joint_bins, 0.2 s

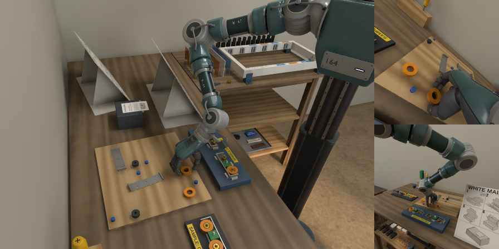R joints 45 65 -96 109 8 -61 111, 419 -303 26, -1 0 -100, 87 -49 -1, 46, tips 15 16 125, 24 77 126, 6 77 125, -10 40 66, -21 39 60. Torso joints 884. Base. Camera 968 119 754, -63 -49 -60, -64 77 4

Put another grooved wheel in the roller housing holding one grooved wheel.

128 128 128 127 128 129 128 94 128 133 128 128 123 128 129 124 128 128 128 128 128 128 128 128 128 128 128
